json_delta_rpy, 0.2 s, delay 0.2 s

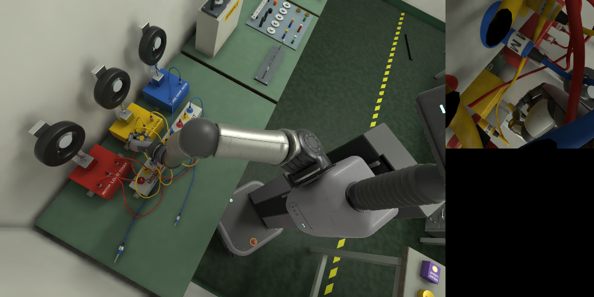R 436 -529 109, -13 -94 -31, 99 -14 3, 0, tips 14 28 91, 16 44 92, 6 38 52, -9 37 46. Base. Camera 428 -128 891, -31 -24 -92, -86 48 17

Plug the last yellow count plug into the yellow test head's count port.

{"arm": {"position": {"x": 0.1, "y": 0.7, "z": 0.8}}}
